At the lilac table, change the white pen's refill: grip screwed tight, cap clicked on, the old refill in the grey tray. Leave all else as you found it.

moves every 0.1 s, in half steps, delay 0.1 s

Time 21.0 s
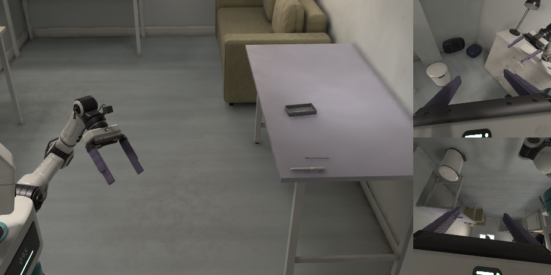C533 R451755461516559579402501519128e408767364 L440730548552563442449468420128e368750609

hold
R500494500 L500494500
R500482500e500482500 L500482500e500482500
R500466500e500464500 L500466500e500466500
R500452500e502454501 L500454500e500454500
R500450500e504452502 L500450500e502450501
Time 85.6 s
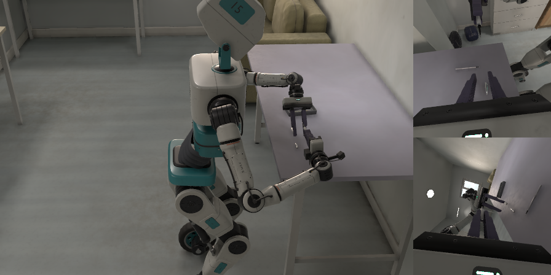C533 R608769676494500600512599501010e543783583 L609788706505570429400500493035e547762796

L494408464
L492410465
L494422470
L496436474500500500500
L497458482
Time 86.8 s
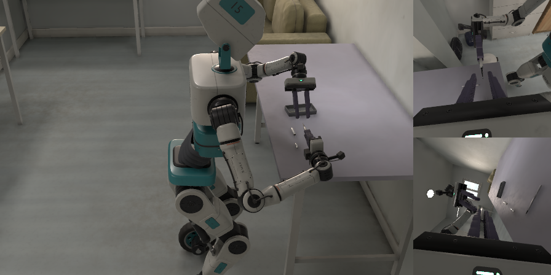C533 R608769676494500600512599500010e543783583 L607763696504571429400500494035e560754791

hold
L500504494500500500490
L501506488
L501510480
L502514472
L502518468
L500516470e509516479
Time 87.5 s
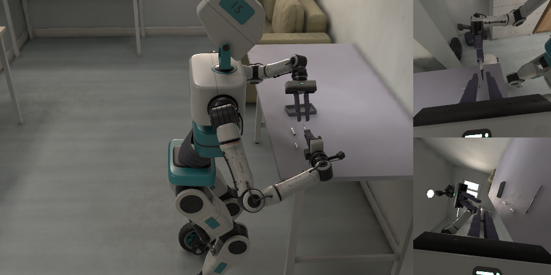C533 R608769676494500600512599500010e543783583 L607765691504571429400500494025e562756788

L499510480
L501504490
hold
L500500498
L500500500500500500475
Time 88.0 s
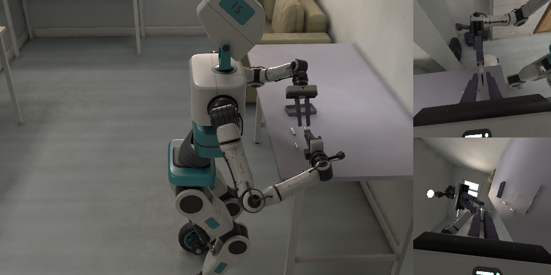C533 R608769676494500600512599500010e543783583 L607768687504571429400500494025e563758785

L500500500
hold
hold
hold
hold
hold
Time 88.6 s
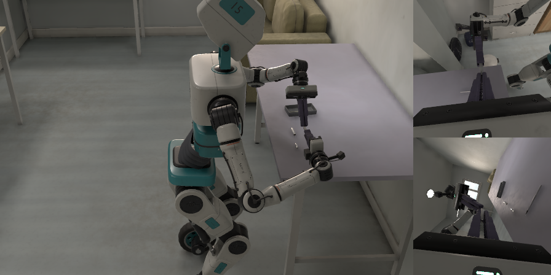C533 R608769676494500600512599500010e543783583 L607768687504571429400500494003e563758785

hold
L500500506
L499500514
L498500532
L497500550
